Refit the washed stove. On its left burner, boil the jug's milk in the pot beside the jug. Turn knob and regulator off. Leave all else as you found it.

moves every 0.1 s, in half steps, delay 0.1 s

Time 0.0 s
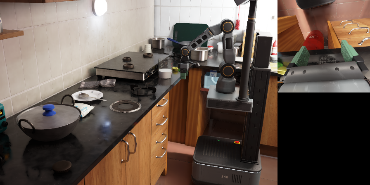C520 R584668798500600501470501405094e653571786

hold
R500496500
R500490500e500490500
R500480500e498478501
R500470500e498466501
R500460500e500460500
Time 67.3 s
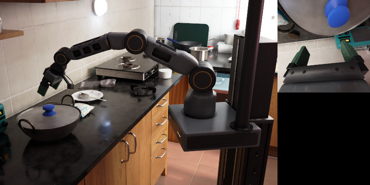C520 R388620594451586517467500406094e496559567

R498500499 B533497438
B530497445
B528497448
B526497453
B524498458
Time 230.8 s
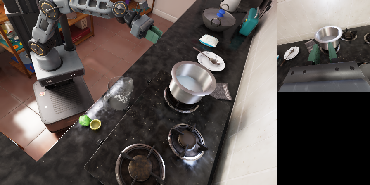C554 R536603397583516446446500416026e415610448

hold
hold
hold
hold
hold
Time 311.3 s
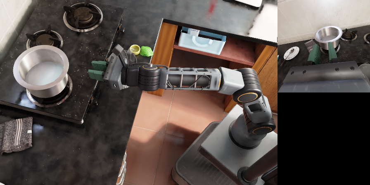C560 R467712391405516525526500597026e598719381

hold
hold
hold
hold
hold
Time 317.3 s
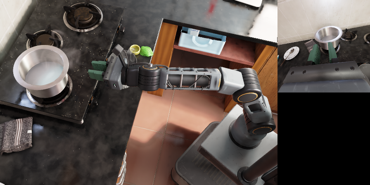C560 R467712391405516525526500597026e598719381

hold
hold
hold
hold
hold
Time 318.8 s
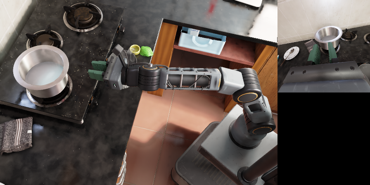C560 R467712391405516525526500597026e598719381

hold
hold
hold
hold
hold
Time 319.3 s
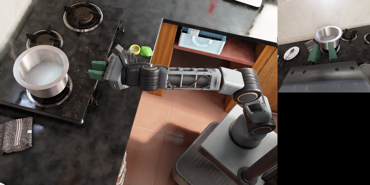C560 R467712391405516525526500597026e598719381

hold
hold
hold
hold
hold
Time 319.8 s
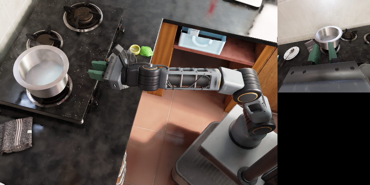C560 R467712391405516525526500597026e598719381

hold
hold
hold
hold
hold
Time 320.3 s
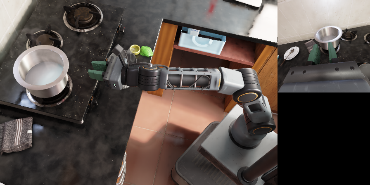C560 R467712391405516525526500597026e598719381

hold
hold
hold
hold
hold
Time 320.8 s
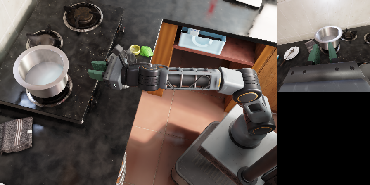C560 R467712391405516525526500597026e598719381

hold
hold
hold
hold
hold
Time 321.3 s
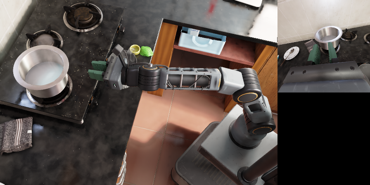C560 R467712391405516525526500597026e598719381

hold
hold
hold
hold
hold
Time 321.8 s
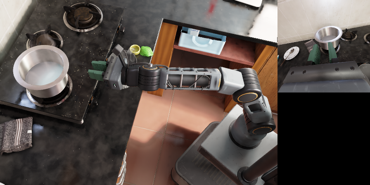C560 R467712391405516525526500597026e598719381

hold
hold
hold
hold
hold
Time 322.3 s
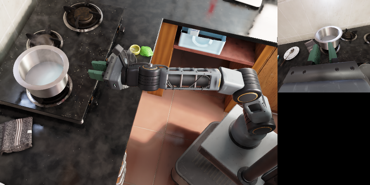C560 R467712391405516525526500597026e598719381

hold
hold
hold
hold
hold
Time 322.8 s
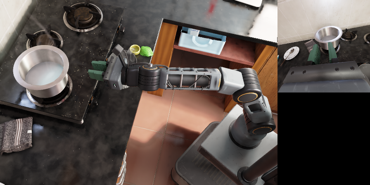C560 R467712391405516525526500597026e598719381

hold
hold
hold
hold
hold
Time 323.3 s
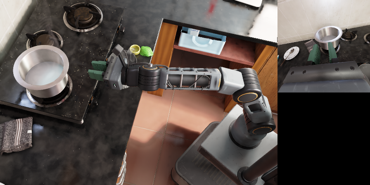C560 R467712391405516525526500597026e598719381

hold
hold
hold
hold
hold
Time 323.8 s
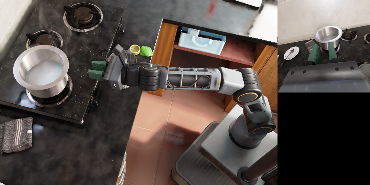C560 R467712391405516525526500597026e598719381

hold
hold
hold
hold
hold
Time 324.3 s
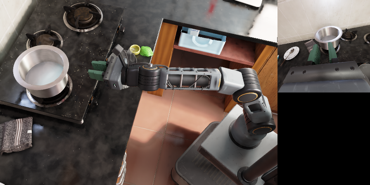C560 R467712391405516525526500597026e598719381

hold
hold
hold
hold
hold
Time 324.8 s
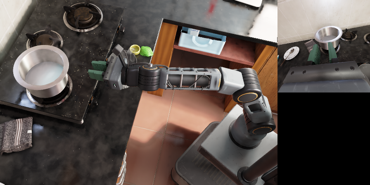C560 R467712391405516525526500597026e598719381

hold
hold
hold
hold
hold
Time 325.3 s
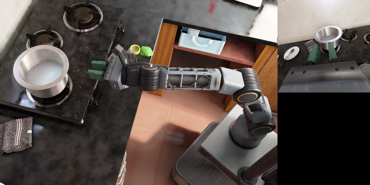C560 R467712391405516525526500597026e598719381

hold
hold
hold
hold
hold
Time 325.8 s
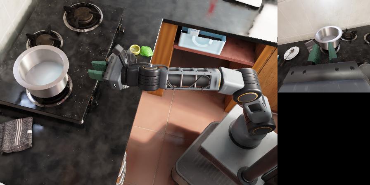C560 R467712391405516525526500597026e598719381

hold
hold
hold
hold
hold
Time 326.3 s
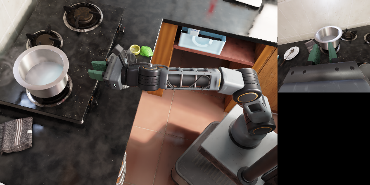C560 R467712391405516525526500597026e598719381

hold
hold
hold
hold
hold
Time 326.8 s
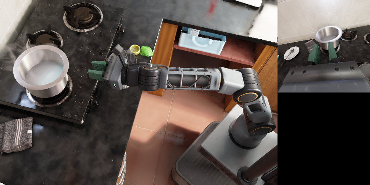C560 R467712391405516525526500597026e598719381

hold
hold
hold
hold
hold
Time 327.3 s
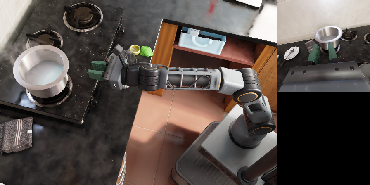C560 R467712391405516525526500597026e598719381

hold
hold
hold
hold
hold
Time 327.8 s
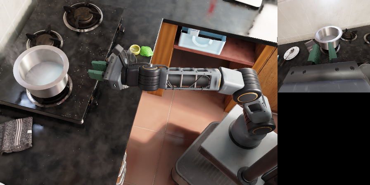C560 R467712391405516525526500597026e598719381

hold
hold
hold
hold
hold
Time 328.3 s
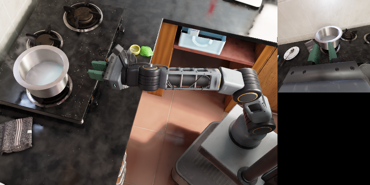C560 R467712391405516525526500597026e598719381

hold
hold
hold
hold
hold
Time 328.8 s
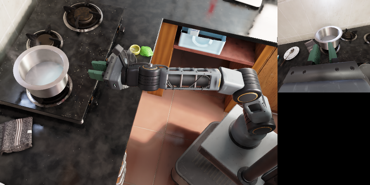C560 R467712391405516525526500597026e598719381

hold
hold
hold
hold
hold
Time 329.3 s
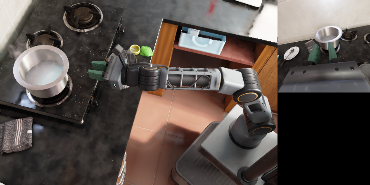C560 R467712391405516525526500597026e598719381

hold
hold
hold
hold
hold
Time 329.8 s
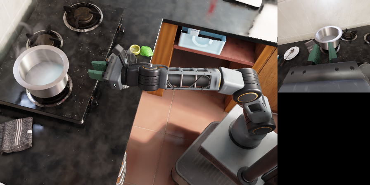C560 R467712391405516525526500597026e598719381

hold
hold
hold
hold
hold
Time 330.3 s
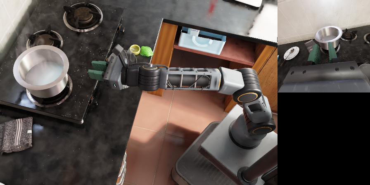C560 R467712391405516525526500597026e598719381

hold
hold
hold
hold
hold
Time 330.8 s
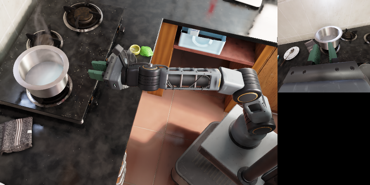C560 R467712391405516525526500597026e598719381

hold
hold
hold
hold
hold
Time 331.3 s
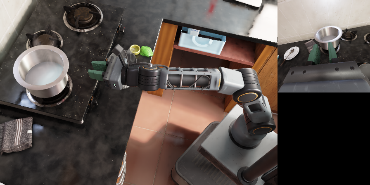C560 R467712391405516525526500597026e598719381

hold
hold
hold
hold
hold
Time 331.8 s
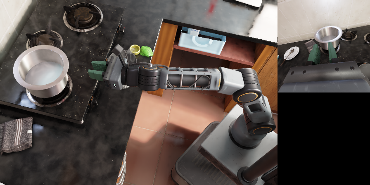C560 R467712391405516525526500597026e598719381

hold
hold
hold
hold
hold
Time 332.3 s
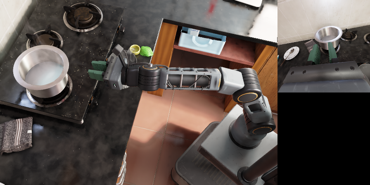C560 R467712391405516525526500597026e598719381

hold
hold
hold
hold
hold
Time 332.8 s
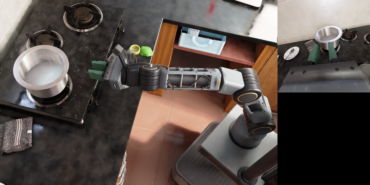C560 R467712391405516525526500597026e598719381

hold
hold
hold
hold
hold
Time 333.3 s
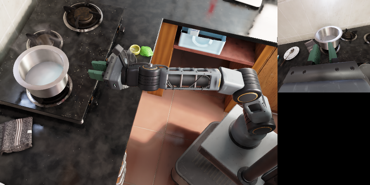C560 R467712391405516525526500597026e598719381

hold
hold
hold
hold
hold
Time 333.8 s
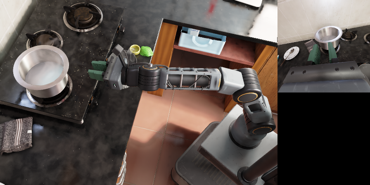C560 R467712391405516525526500597026e598719381

hold
hold
hold
hold
hold
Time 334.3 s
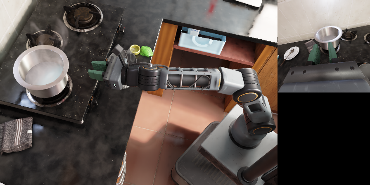C560 R467712391405516525526500597026e598719381

hold
hold
hold
hold
hold
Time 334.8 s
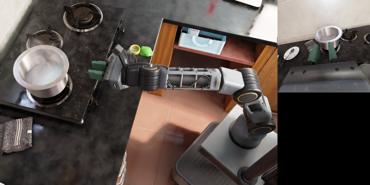C560 R467712391405516525526500597026e598719381

hold
hold
hold
hold
hold
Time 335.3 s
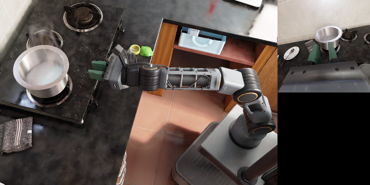C560 R467712391405516525526500597026e598719381

hold
hold
hold
hold
hold
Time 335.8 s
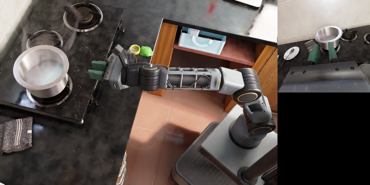C560 R467712391405516525526500597026e598719381

hold
hold
hold
hold
hold
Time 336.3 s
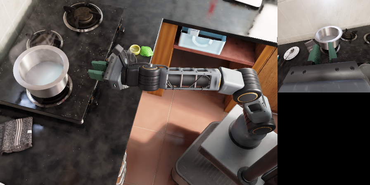C560 R467712391405516525526500597026e598719381

hold
hold
hold
hold
hold
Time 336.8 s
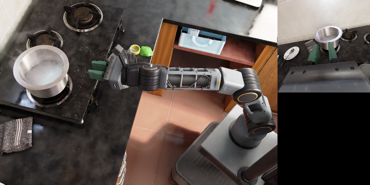C560 R467712391405516525526500597026e598719381

hold
hold
hold
hold
hold
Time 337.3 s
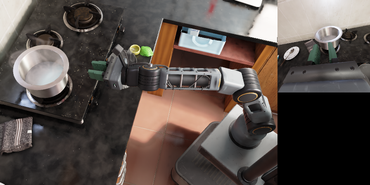C560 R467712391405516525526500597026e598719381

hold
hold
hold
hold
hold
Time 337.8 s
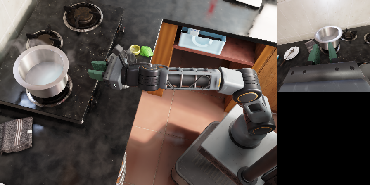C560 R467712391405516525526500597026e598719381

hold
hold
hold
hold
hold
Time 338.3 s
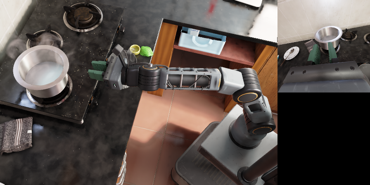C560 R467712391405516525526500597026e598719381

hold
hold
hold
hold
hold
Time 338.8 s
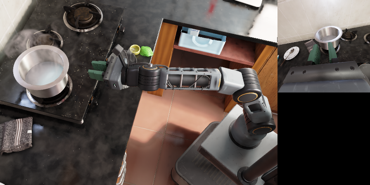C560 R467712391405516525526500597026e598719381

hold
hold
hold
hold
hold
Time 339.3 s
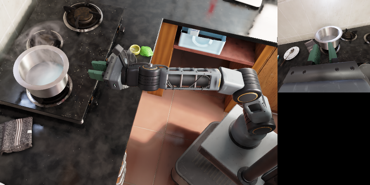C560 R467712391405516525526500597026e598719381

hold
hold
hold
hold
hold
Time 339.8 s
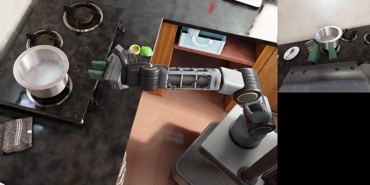C560 R467712391405516525526500597026e598719381

hold
hold
hold
hold
hold
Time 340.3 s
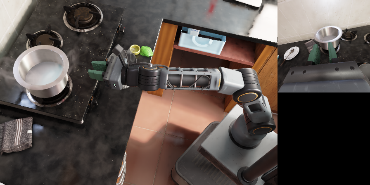C560 R467712391405516525526500597026e598719381

hold
hold
hold
hold
hold
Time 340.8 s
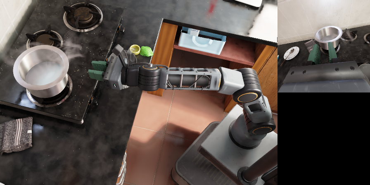C560 R467712391405516525526500597026e598719381

hold
hold
hold
hold
hold
